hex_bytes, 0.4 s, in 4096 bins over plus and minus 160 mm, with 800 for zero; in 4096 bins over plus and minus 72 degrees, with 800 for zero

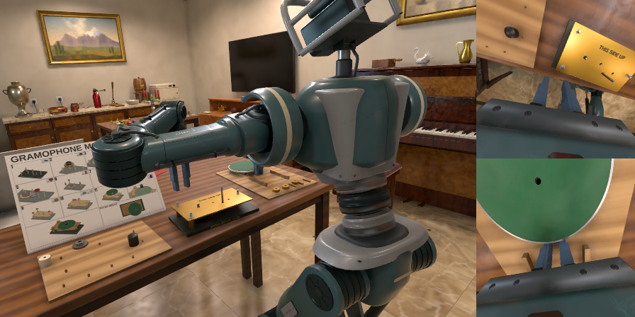R 66 452 1302, 0 100 0, 80 0 60, 14. L -183 308 819, 0 100 0, 74 0 67, 25. Base. Camera 1272, -2 28 96, 100 6 0

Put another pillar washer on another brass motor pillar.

6DF66A6897FF7FA7D1E4A800800800800800800C4F800800800
